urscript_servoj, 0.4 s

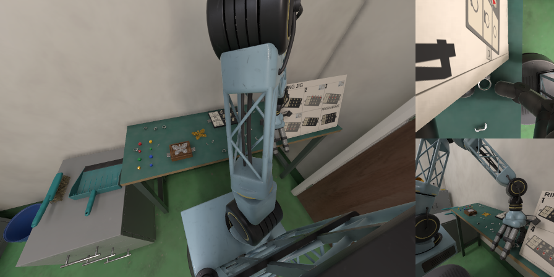R joints -14 21 -62 129 8 40 139, 381 -350 6, -14 -18 -97, -97 20 10, 28, tips 0 -26 157, 30 123 159, 0 24 160, -30 125 157. Torso joints 258. Camera 12 177 625, 60 -22 -77, -35 -94 0
servoj([-0.2438, 0.3592, -1.0793, 2.2457, 0.1420, 0.6921, 2.4209])
rq_move(209)
set_thumb([0.000, -0.026, 0.157])
set_index([0.030, 0.123, 0.159])
set_middle([0.000, 0.024, 0.160])
set_ring([-0.030, 0.125, 0.157])
set_torso([0.258])

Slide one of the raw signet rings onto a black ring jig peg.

servoj([-0.2421, 0.3620, -1.0774, 2.2475, 0.1427, 0.6908, 2.4193])
rq_move(224)
set_thumb([0.000, -0.023, 0.158])
set_index([0.030, 0.125, 0.156])
set_middle([0.000, 0.019, 0.160])
set_ring([-0.030, 0.125, 0.156])
